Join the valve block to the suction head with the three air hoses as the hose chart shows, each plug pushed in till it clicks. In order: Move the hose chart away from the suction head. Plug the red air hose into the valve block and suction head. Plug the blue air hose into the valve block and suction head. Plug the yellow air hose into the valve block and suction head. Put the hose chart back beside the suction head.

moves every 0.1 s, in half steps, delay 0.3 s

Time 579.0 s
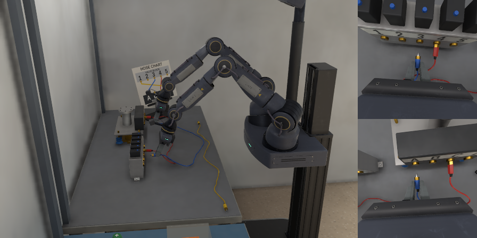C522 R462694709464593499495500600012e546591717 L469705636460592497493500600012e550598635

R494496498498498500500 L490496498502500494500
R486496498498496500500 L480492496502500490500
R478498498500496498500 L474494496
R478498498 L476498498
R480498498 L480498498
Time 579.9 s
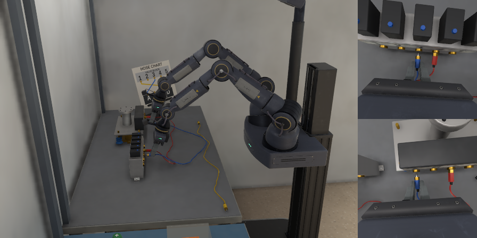C522 R457693709465594497493500600012e543595717 L463705636464593497493500600012e546602633

R476494498 L476498496
R474494498 L474498496
R472494496 L470496496
R476494498 L476496496
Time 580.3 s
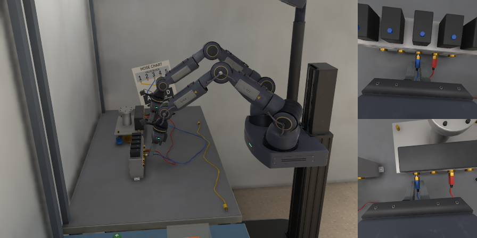C522 R455694709466594497493500600012e541597717 L461704636466594498493500600012e545604633

R476494498 L474496496
R474494498
hold
hold
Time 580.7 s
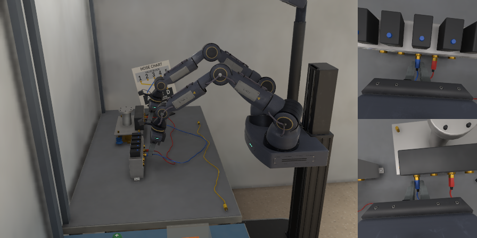C522 R454694708467594497493500600012e540599717 L460704636467595498493500600012e544606632

R486496498 L484498498
R494496498 L494498498
R500496498 L500498498
R504496498 L504498498
R504496498 L504498498
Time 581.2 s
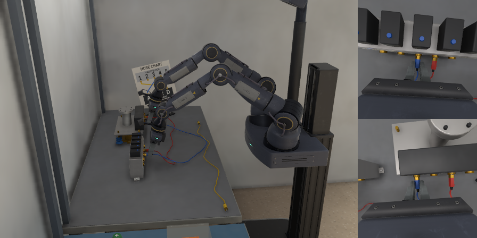C522 R454694708467594497493500600012e540599717 L460704636467594498493500600012e544606632

R504496498
hold
hold
hold
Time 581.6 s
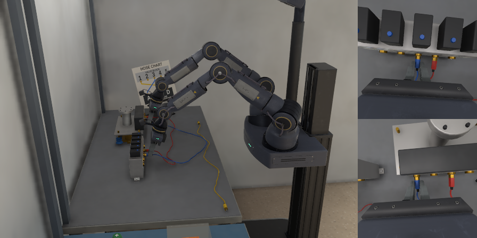C522 R454694708465594497493500600012e541597717 L460704636464593498493500600012e545604633

R502496498500500500520 L502498498500500500520
R500496498 L498498498
R498496498
L498498498
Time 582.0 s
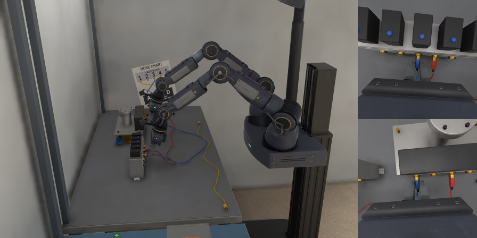C522 R454694708464593497493500600012e541596717 L460705636464593498493500600012e545603633

hold
R506496500 L504496500
R516482502500502500500 L514480498500498500500e510488508
R528464506500506500500 L526464494500496500500
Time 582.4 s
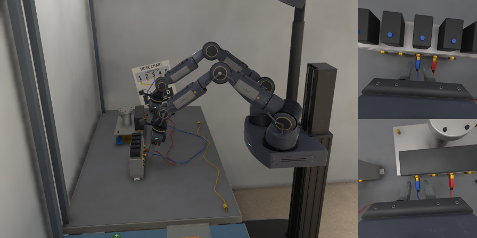C522 R453693708464593497493500600032e541597717 L460704635464593498493500600032e545604632

R540454514500516500500 L538456480500488500500
R546456520500524500500 L544458464502482500500
R546466524498532500500 L544470454502478500500
R546480528498538500500 L542484448500474498500
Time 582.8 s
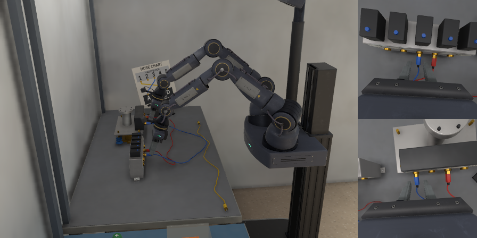C522 R457689709464593498496500600032e544593717 L463700635464593497491500600032e547600633

R542492528500538500500 L538498448500474498500
R540498530500538498500 L536504444500472498500
R540502530500538498500 L536506444502472500500
R542506530500538500500 L538506444500472500500
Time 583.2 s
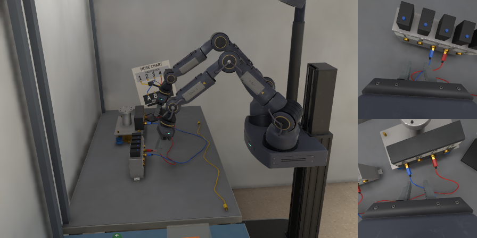C522 R466683715465593506520502598032e552585715 L471695625466594492474499597032e554592633

R546506532500538500500 L544506440500472498500
R550508534500538500500 L548504436500470498500
R554512538500538498500 L554504428500466500500
R558514540500538498500 L560504424500464500500
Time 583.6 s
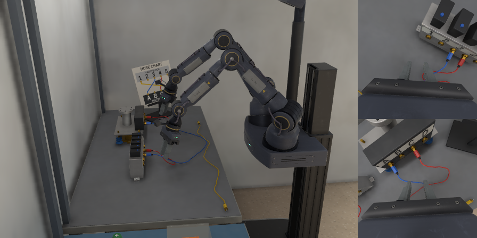C522 R476684722469594516549502587032e557581709 L480697612469594485453499588032e556589632

R564518544500536498500 L568502416500462500500
R566520544500532500500 L574500414500462498500
R564520542500530500500 L574498418500464498500
R566520542502530498500 L576496418498462498500
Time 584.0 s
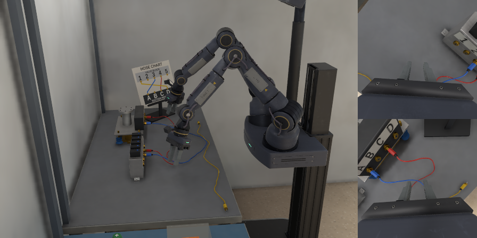C522 R486687729474594523569501572032e559579706 L490697598473594479435499576032e558587631

R564516538502530498500 L576496424498462498500
R564512534500530500500 L574494430498462500500
R562510532500530500500 L574494434500462500500
R562508530500530498500 L574494436500462500500
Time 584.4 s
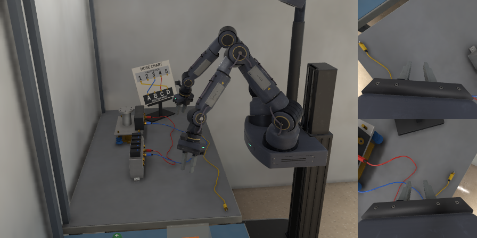C522 R500691738480594528583501556032e561578704 L505697581481594472417500555032e560584627

R558506526500530498500 L572494442500462498500
R556504524500530500500 L570494446498464498500
R548506522500528500500 L562496452498468500500
R544508520500526500500 L556502456500470500500
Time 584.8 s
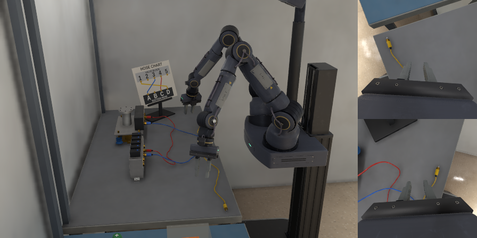C522 R512694745487594532593500536032e562577703 L520696567489594468405500530032e562582624

R540514520500522498500 L550508460500474500500
R534516518500518500500 L542512466500478500500
R526522516500514500500 L532516470500484500500
R518524514500508500500 L524520476500488500500
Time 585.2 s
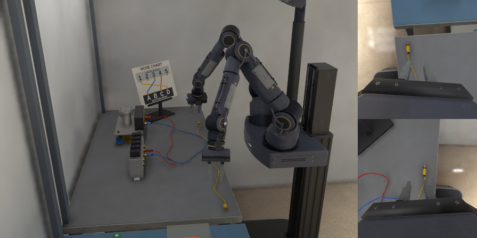C522 R522695749494594533599501517032e563577701 L533696557498594466400500507032e561582621

R510522512500504500500 L514520484
R504516508500502500500 L508516490
hold
hold
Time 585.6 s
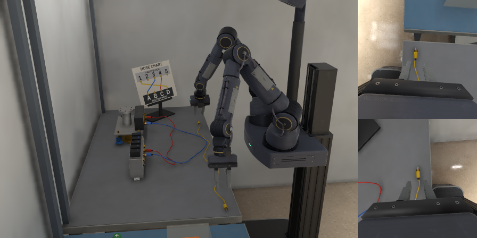C522 R527701752497594534600500508032e559579703 L539701551501594466400500496032e558584615

R502498500
hold
hold
hold
L500500500
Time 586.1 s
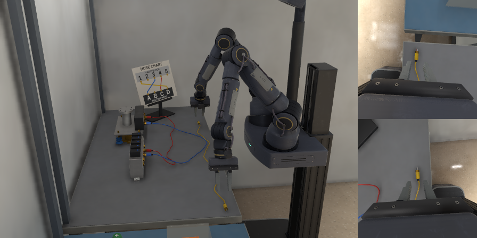C522 R527702753497594534600500508032e558580703 L539702550501594466400500496032e557584614

hold
hold
L502498502
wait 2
R502516508500502500500 L506516496500498500500
R502534516 L508534492498496500500
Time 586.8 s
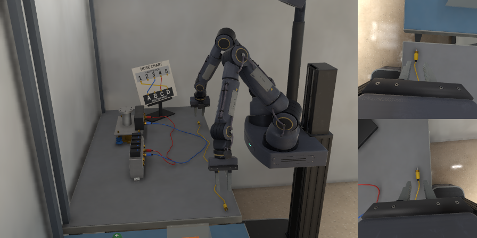C522 R527702753497594534600500508032e558580703 L539702550501594466400500496032e557584614

R502546520 L508546488498496500500
R502546520500502500500 L506544486500496500500
R504542518 L506542486
R502534514 L504536488
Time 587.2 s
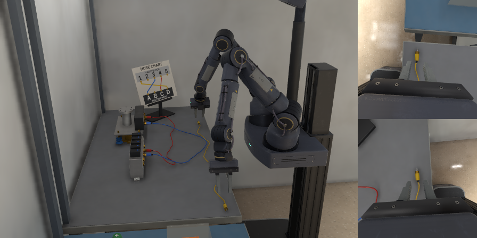C522 R527705754498594534600500507032e554583704 L539705549502594466400500495032e555587612

R500526510 L504526490
R500518506 L504516494
L502508498
hold
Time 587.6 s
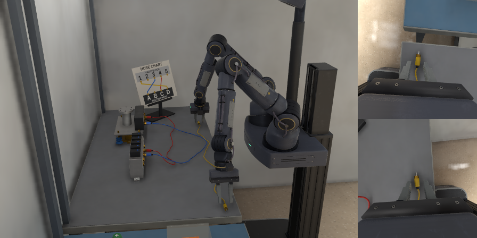C522 R527714758498594534600500506032e547589708 L540714547503594466400500493032e549592606

hold
R502500500500500500468 L502498500500500500468
hold
hold
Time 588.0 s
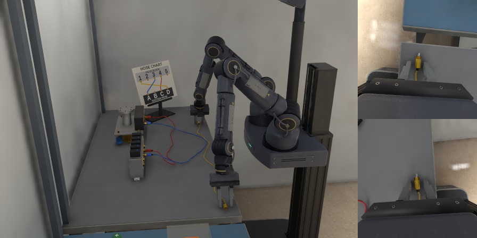C522 R527717759498594534600500506032e546591709 L540717546503594466400500493032e548594604

R502498502
hold
hold
R502496500 L502496500
R502486500 L502486500
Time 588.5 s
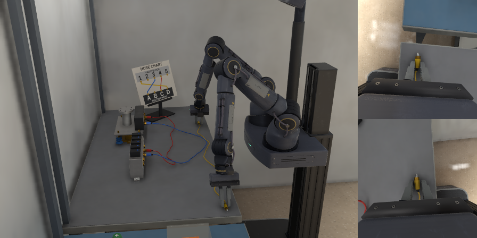C522 R527717759498594534600500506015e545591709 L540717546503594466400500493013e548594604

R502474500 L502474502
R502466500 L502466502
R502466500 L502466500
R502476500 L502476500
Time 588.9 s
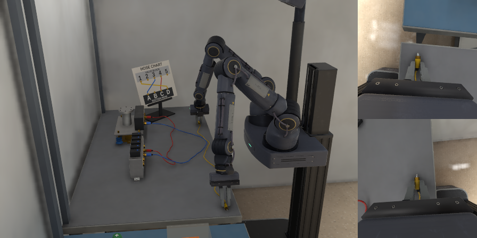C522 R527716759498594534600500506012e546590709 L540716546503594466400500493012e549593605

R502488500 L500488500
hold
L502498498
hold
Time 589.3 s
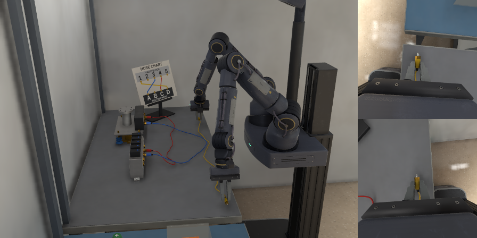C522 R527710759498594534600500506012e551586708 L540709546503594466400500493012e552589607

L502498500
hold
R500498500
R500494500 L500494500
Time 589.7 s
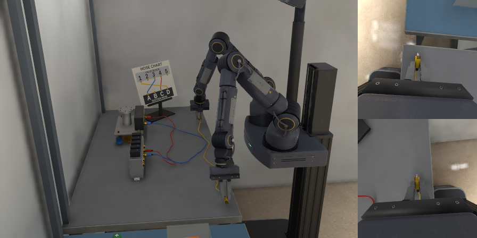C522 R527709759498594534600500506012e551586708 L540709546503594466400500493012e552589608

R496478500500496500500 L496480504500504500500
R490464502500492500500 L488468510500510500500
R476458504500484500500 L474466522500518500500
R466462506500476500500 L458474532500528500500
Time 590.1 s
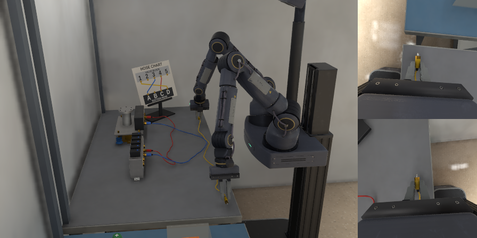C522 R527708759498594534600500506012e551585708 L540708546503594466400500493012e552589608

R456472506500470500500 L446484538502534500500
R452480506500468500500 L444492540502536500500
R450484504500466500500 L444498542502536500500
R450484502500466500500 L442500546502538500500
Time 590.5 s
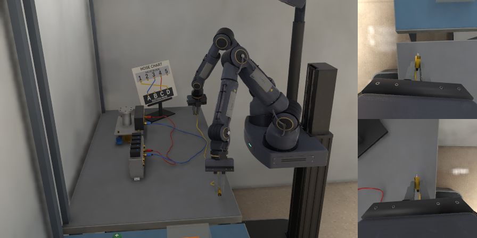C522 R521700760494594533598500520012e556581710 L533702551497594466400500509012e556585613

R450482500500468502500 L442500548500538500500
R448480498500468502500 L442498550500538502500
R448480496500468502500 L442498554500538502500
R448480494500470502500 L442496554500538502500
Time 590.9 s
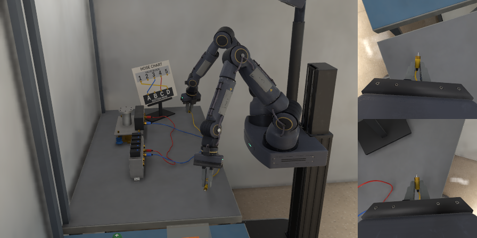C522 R510697761486594531590499543012e558580715 L521702560489594469406501535012e557584614

R446478492500470502500 L442496556500538502500
R446478490500470502500 L444494556500538502500
R446478488500470502500 L446494558500536502500
R446478486500466502500 L444494560500538504500
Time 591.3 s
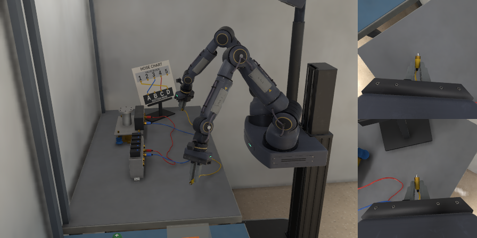C522 R497693760478594526577500564012e559580722 L507702573479594474422500562012e558584617

R450480484500466502500 L446494558500536504500
R450480480500464502500 L448492560500536502500e492508506
R454484478500462502500 L454492558498534502500
R458488478500462500500 L458492554498534502500
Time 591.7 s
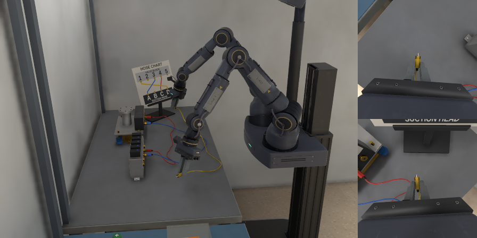C522 R487689757472594521562501579012e558581726 L496701584472594479438499579012e557584617

R460490476500462500500 L460492552500532504500
R464492474500464502500 L464492548500530502500
R468496474500464502500 L468494546500526502500
R468498476500466500500 L468494544500526502500
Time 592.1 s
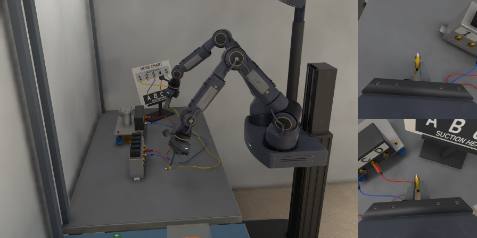C522 R477687753468594513538501592012e557584731 L486699596467593486460500592012e556586618

R470502476502468500500 L468498542500524502500
R472506478502472500500 L470504536498522502500
R474512480500476500500 L474512530500518502500
R474518484500480500500 L474516524500514502500
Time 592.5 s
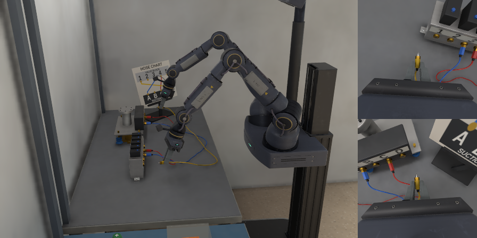C522 R469686748465594504514501599012e555587736 L479698606463593492479500598012e555587617

R476522488500484502500 L478522516500510502500
R482524492500490502500 L482524510500508502500
R488520496 L488520506
R494512496500498500500 L492512500
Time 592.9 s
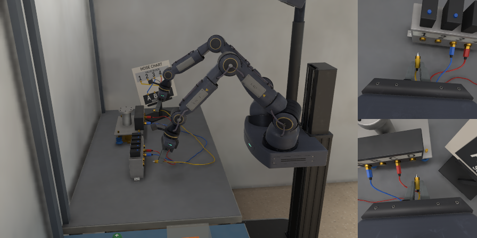C522 R463690745465594499497500600012e551592738 L473702612462592496491500600012e551591617

R498504498 L498506498500500500500
R502500498
hold
hold
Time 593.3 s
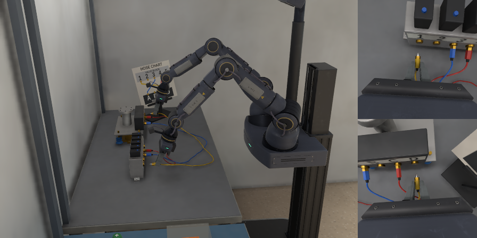C522 R460694744465594498493500600012e548596739 L470706613461592497493500600012e548594617

L502498500
R502498500
R494498498 L496496500500500498500
R484496496500500498500 L488490500502500494500
R478496494 L482490498502500494500
R476498494 L478494496
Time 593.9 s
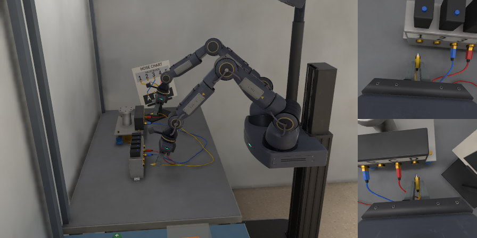C522 R461694744465594498494500600012e548597739 L470706613461592497494500600012e547595617

R478498496 L480498496
R482498498 L482498498
R484498498 L484498498
R484496498 L484496498
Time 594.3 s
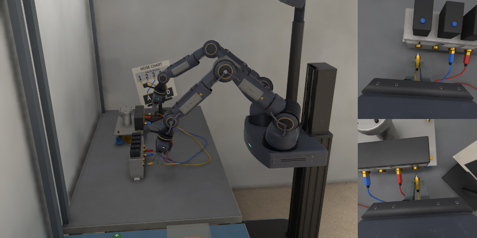C522 R456694743466594498494500600012e545600738 L466704613464593498494500600012e546597616

R482496498 L484496498
R478496498502500502500 L480496498
R476496498 L478496498
R472496498 L474496498
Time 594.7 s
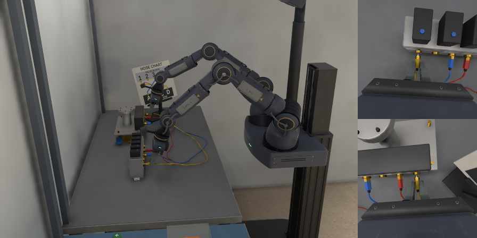C522 R453694743467594497493500600012e542603737 L463704613465594498494500600012e544599616

R474496498 L472496498
R476496498 L476496498
L478496498
R474496500500500508500
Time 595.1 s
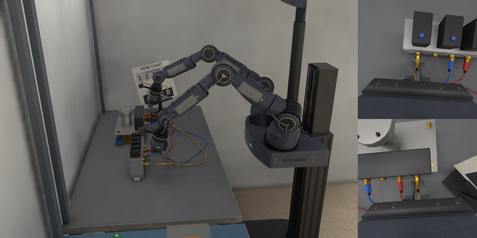C522 R452694743469595498493500600012e540606736 L461704613467594498494500600012e543602616

hold
hold
R484496500 L486498498
R494498500 L494498500
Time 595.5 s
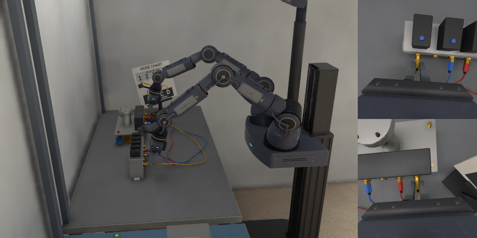C522 R452694743469595498493500600012e540606736 L461704613467594498494500600012e542602616

R500498500 L500498500
R504498500 L504498500
R504496500 L506498500
R504496500
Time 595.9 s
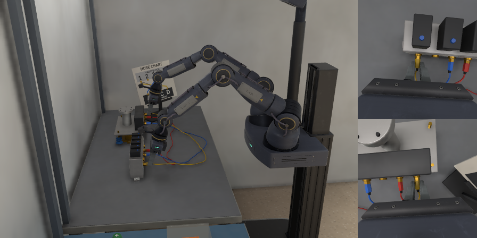C522 R452694743468595498493500600012e541605736 L461704613466594498494500600012e543601615

hold
hold
hold
R502496500500500500520 L502496498500500500520
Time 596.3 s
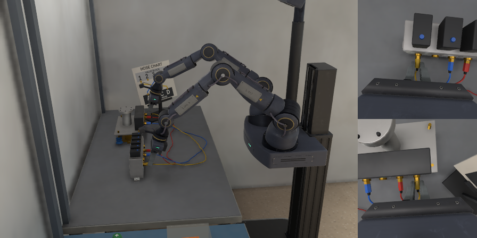C522 R452694743466594498493500600012e542603737 L461705613464593498493500600012e544600616

R498496500 L500496498
hold
hold
L500496500
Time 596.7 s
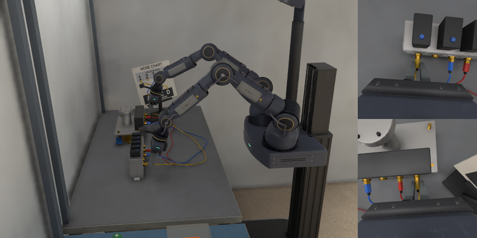C522 R452694743466594498493500600012e542603737 L461705613464593498494500600012e544600616

R504496498 L502496500
R512482500 L512482500
R524466504500502502500 L522464498
R534452516502508508500 L530440498
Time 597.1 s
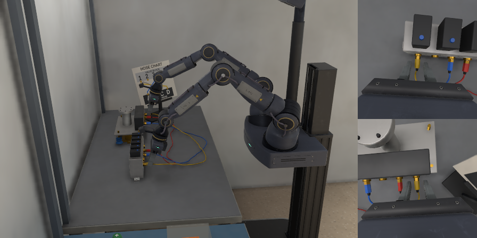C522 R451694743466594498493500600032e542604737 L461704613464593498494500600032e544600616

R540448528504514512500 L532426496
R542460542504520518500 L530424492
R542478552506526522528 L528434490
R540494556506528524500 L524444490
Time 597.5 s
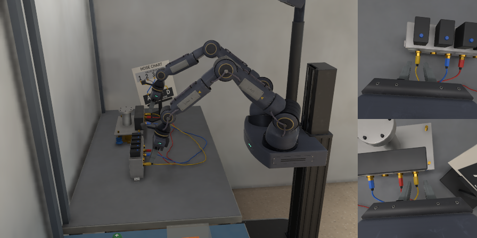C522 R455688745464593499495499600032e546597737 L465698613464593498494500600032e548594615

R538504554506528524500 L520448490
R542516558506528524500 L524446488
R546526556508528524500 L526442488
R542532552508528522500 L524444486
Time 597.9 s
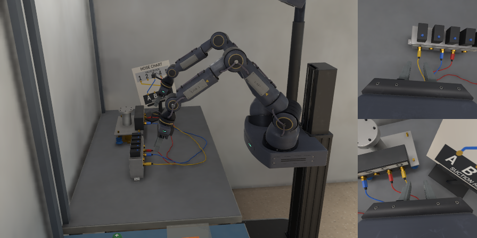C522 R463683755451587510513496599032e556587737 L470683611464593498494500600032e557585613

R532530542510528522500 L522454488
R522524538510530522500 L516464490
R514512532510530520500 L514474494
R510506532510530520500 L510476494
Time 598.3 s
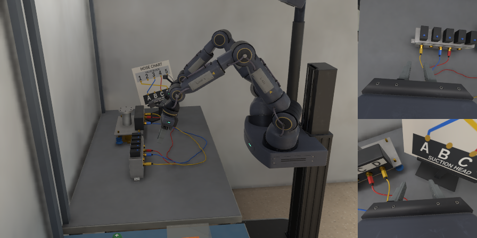C522 R472688766441577525533495594060e556585732 L475672609464593498494500600032e564578611

R508502528510528520500 L510482494
R506502526510524518500 L508484494
R504502524508522514500 L508486496
R502504522506520512500 L508488498
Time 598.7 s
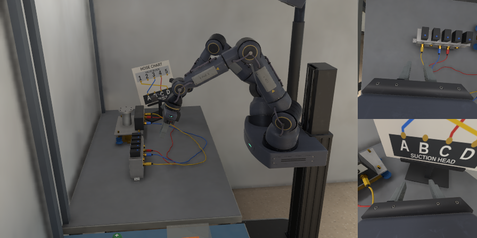C522 R475692774438565543553496584060e547590717 L477666607464593498494500600032e569575609

R500504522506516512500 L508490498
R498508520506512510500 L506490498e502500508
R496508520504510508500 L504492498e500500508
R494508516502508504500
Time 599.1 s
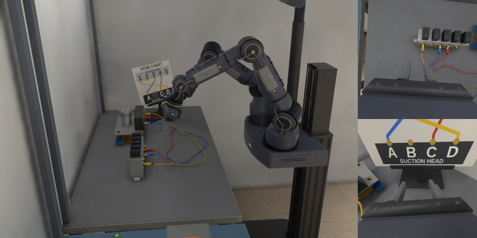C522 R476692779439556556567498574060e540598705 L478663606464593498494500600032e571574609

R494506512502504502500 L502496498
hold
R502500502
hold
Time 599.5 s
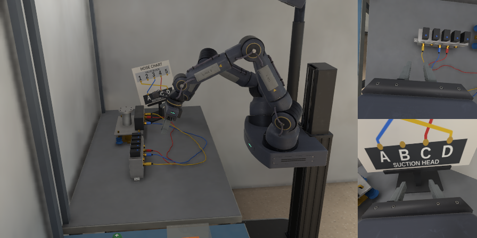C522 R475694783441551563572500569060e536605702 L479662606464593498494500600032e571574609

hold
R488510514
R476522528
R468528538498500502500
R466528538
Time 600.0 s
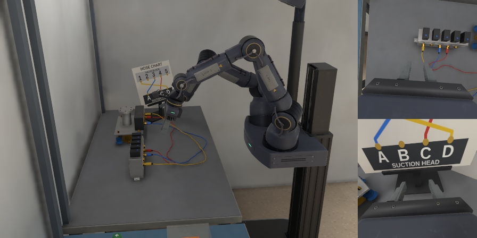C522 R474695784441550563573499569060e535607702 L479662606464593498494500600032e572574609

R470526534
R474522528
R482514518
R490508512
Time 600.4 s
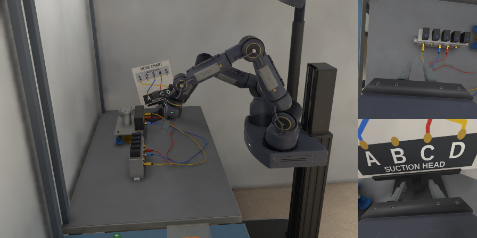C522 R467700791440550563573501569060e531613709 L479662606464593498494500600032e572574609

hold
hold
hold
R500498500500500500460
